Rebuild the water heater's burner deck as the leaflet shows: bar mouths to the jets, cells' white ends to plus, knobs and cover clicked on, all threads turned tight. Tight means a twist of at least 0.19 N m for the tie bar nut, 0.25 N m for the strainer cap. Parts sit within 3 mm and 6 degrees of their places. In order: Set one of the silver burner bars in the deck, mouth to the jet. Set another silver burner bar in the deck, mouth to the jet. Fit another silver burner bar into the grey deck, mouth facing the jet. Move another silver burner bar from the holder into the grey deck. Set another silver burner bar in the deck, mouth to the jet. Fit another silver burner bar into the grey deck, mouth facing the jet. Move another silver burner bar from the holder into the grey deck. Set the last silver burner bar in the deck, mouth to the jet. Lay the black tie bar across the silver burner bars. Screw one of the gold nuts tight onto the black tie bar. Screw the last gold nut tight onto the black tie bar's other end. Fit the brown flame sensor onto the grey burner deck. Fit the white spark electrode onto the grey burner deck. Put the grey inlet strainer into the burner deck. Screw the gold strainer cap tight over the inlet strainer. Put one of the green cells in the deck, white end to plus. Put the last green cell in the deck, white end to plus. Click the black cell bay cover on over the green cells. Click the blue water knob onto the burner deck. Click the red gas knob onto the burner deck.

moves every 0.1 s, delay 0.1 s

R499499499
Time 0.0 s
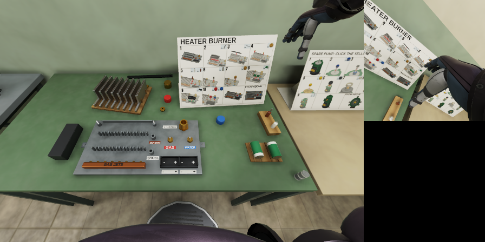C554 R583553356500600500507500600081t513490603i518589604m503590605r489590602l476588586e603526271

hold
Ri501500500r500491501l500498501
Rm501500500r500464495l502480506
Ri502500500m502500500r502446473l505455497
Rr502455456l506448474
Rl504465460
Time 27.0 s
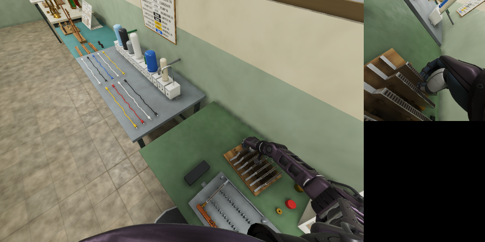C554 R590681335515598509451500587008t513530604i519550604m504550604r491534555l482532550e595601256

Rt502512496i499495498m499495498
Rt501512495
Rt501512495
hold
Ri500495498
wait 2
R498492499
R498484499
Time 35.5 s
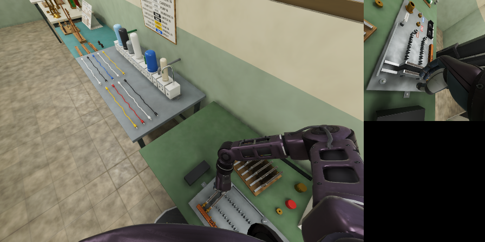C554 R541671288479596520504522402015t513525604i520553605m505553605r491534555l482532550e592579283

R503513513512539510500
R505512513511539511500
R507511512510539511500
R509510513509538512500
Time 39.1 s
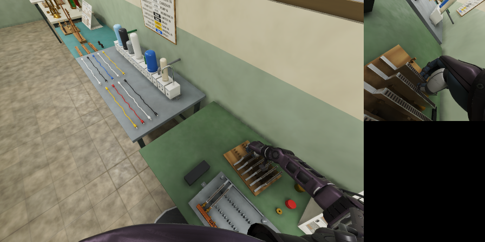C554 R593681328515598508452500587016t513525604i520553605m505553605r491534555l482532550e598600251

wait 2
Rt501507499i499495499m499495498
Rt501511497i499495498
Rt501511497i499495498m499495498
Rt502511496i499495498m499495497
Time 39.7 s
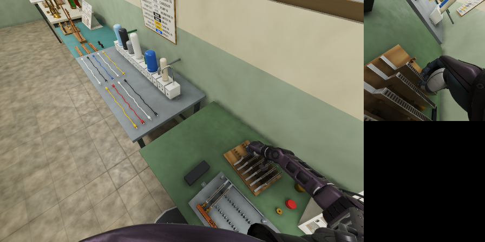C554 R593681328515598508452500587006t513531603i519550604m504550604r491534555l482532550e598600251

Rt502512495
Rt501512495i499495498m500495498
hold
hold
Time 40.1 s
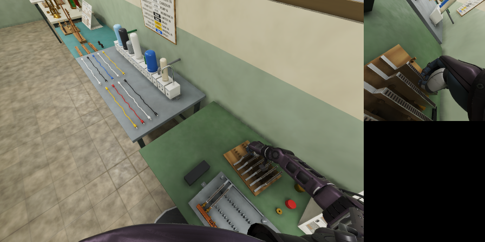C554 R593681328515598508452500587005t513533603i518550604m503550604r491534555l482532550e598600251

hold
R498492500
R498484500
R499470500
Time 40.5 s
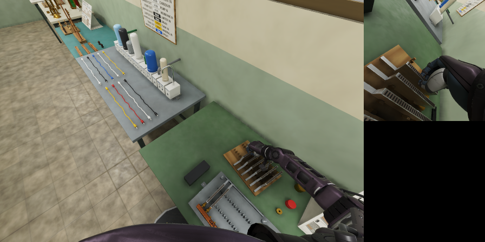C554 R593678328515598508452500587005t513533603i518550604m503550604r491534555l482532550e599598250

R498461499
R492458501501497498500
R483464502502494496500
R468477506504489491500
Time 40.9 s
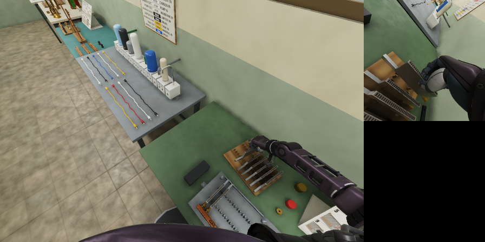C554 R591664329517598510449500586005t514533603i518550604m503550604r491534555l482532550e605591247

R454488508505483487500
R442496507507475483500
R440499503507469482500
R443501496505463483500
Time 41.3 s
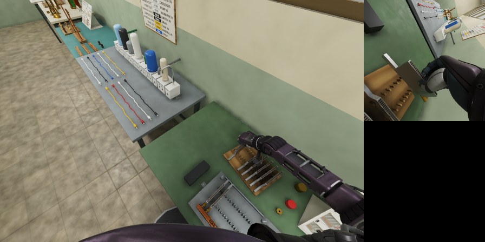C554 R572661332531592525427507568005t514533602i518550604m503550604r491534555l482532550e601596249

R451501491501460485500
R461499486499459488500
R468497483497459491500
R475494479495458493500
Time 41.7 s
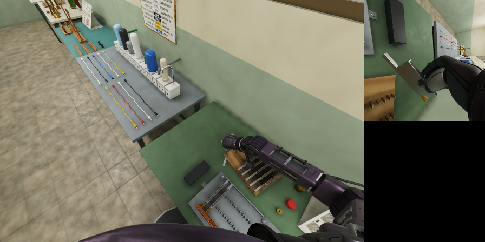C554 R556661328529586542405521522005t514533602i518551604m503550604r491534555l482532550e601594256

R479491476494458494500
R483490473493458494500
R485491469492458494500
R488494465491459494500
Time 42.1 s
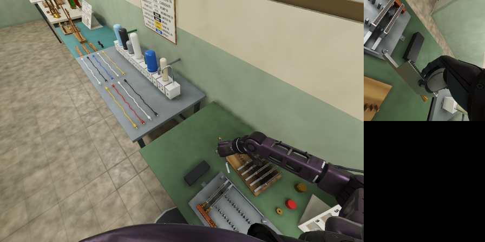C554 R549658318512588547410529467005t514533602i518551604m503550604r491534555l482532550e603588261

R489497462491459493500
R492501460491459493500
R494503460490458493500
R496505461490460493500
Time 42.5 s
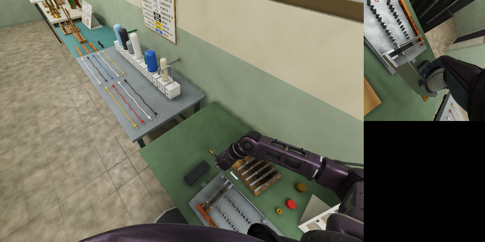C554 R545658304496592539443530423005t514533602i518551604m503550604r491534555l482532550e602587264

R497505462490460494500e493499514
R499505464490462495500e493492520
R500504465490462495500e491487526
R501504467490462495500e488487529
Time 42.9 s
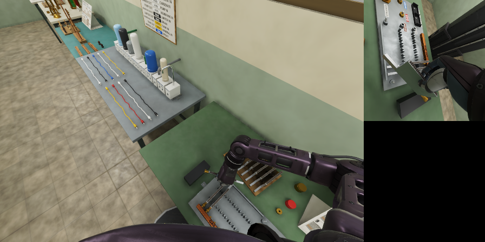C554 R545661289487596523491522403005t514533602i518551604m503549604r491534555l482532550e599585271

R502504467489461496500e485487531
R504503469488462497500e481486533
R505502471487463497500e477487534
R504500476488467497500e475488532
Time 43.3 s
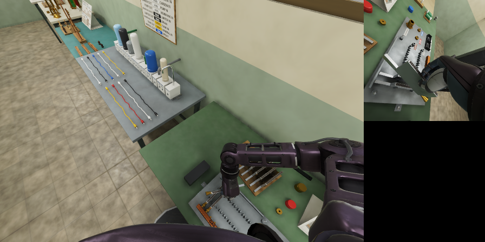C554 R546662277485599502541508409005t514533602i518551604m503549604r491534555l482532550e592580283

R503500480490472498500e474490529
R502504485492479498500e475493524
R502511489494484499500e476499519
R501519494496491499500e479505513
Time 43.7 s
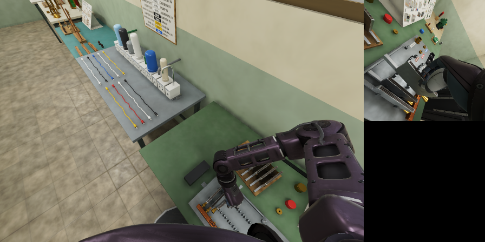C554 R547664270489598487567498426005t514533602i518551604m503549604r491534555l482532550e583578292

R500523497e484511506
R499520499e490511501
R499513499
R499506500
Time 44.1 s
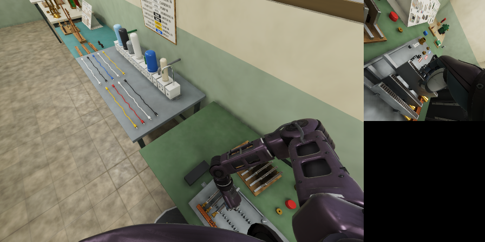C554 R548672270489598484569496428005t514533602i518551604m503549604r491534555l482532550e578582294

R499502499
hold
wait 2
R499500500499499501500
R500502501498498502500
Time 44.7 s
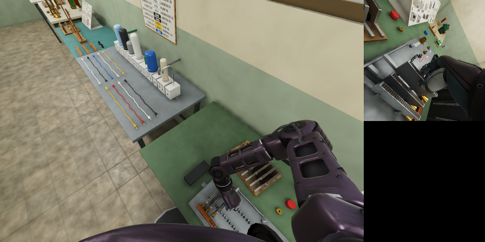C554 R548673270489598485569496428005t514533602i518551604m503549604r491534555l482532550e578582294

R500504501497498503500
R499505501
R499505500
R499506500
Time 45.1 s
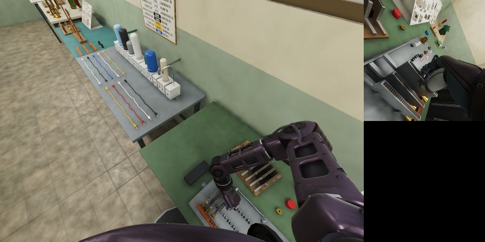C554 R548674270487597481571496430005t514533602i518551604m503549604r491534555l482532550e578583293

R499506499
R499506499
R499506499
R500505500
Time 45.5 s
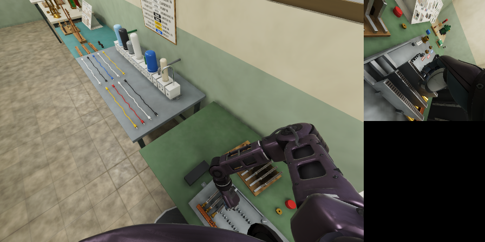C554 R548677270487597481571496430005t514533602i518551604m503549604r491534555l482532550e577585293

R500505501
R500505501501500499500
R499506500502500498500
R498506498502500497500
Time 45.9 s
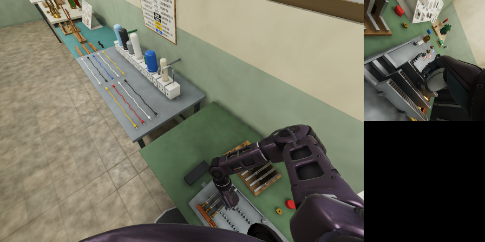C554 R548679270487598482571496430005t514533602i518551604m503549604r491534555l482532550e576587292

R497506498503500497500
R497505498503500497500
R497504498503500497500
hold
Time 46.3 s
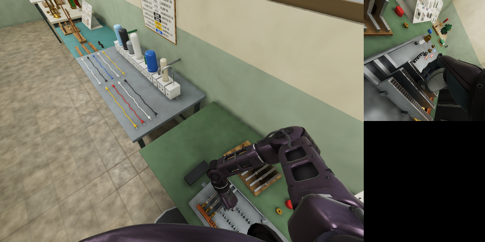C554 R548682270491599485571496430005t514533602i518551604m503549604r491534555l482532550e574589293

hold
R499499500
hold
R500500500
R500500499
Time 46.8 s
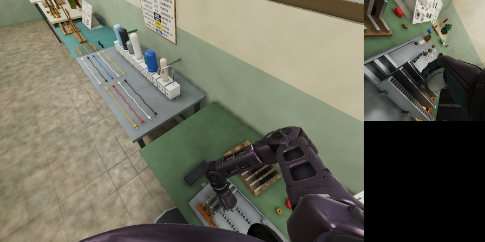C554 R547682270492599486571496429005t514533602i518551604m503549604r491534555l482532550e574589293

hold
hold
R499500500499500501500t500508497i500496499m500497499
Rt500503499i500499500m500499500
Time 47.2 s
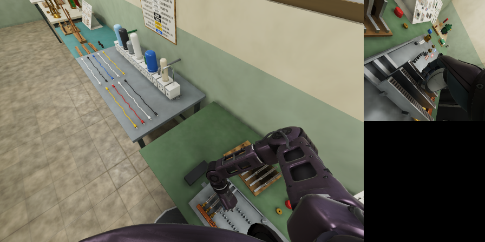C554 R548682270492599486571496429005t514533602i518551604m503550604r491534555l482532550e574589293

Rt500499500i500501500m500501500
R499499499
R499494499
R499488500
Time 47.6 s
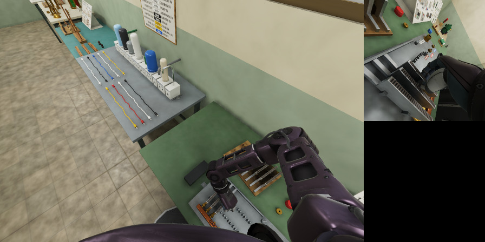C554 R548681270491599485571496429008t514531603i518552604m503551604r491534555l482532550e574588293

R499482502501503500500
R499480504503507502500i500499500
R498484508506515504500t500497500m501500500
R496489513510523507500t499495501i501500501m501502501
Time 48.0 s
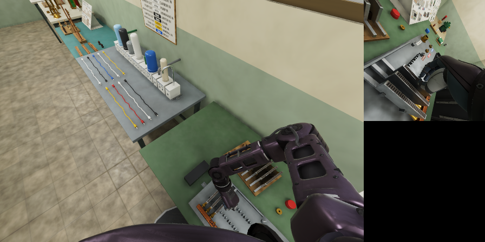C554 R547674272488599490564500423007t514532603i518551604m504551604r491534555l482532550e580583292

R493493518512530509500t499495502i501501501m501502501e536492476
R491494522514535512500t499496502i501502501m501502501e538494470
R491497525514536513500
R491500527513537514500i501501500
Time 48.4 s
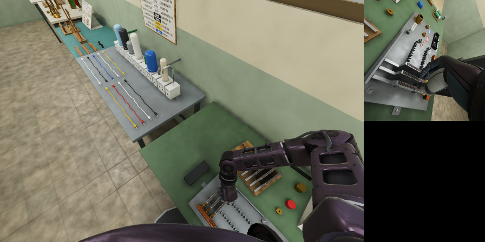C554 R544672280475596515525521406014t513526605i519553605m505553605r491534555l482532550e592580283

R491504528513537514500t500499500m500501500
R493507528513538514500
R497511527512538513500
R500514526511539513500
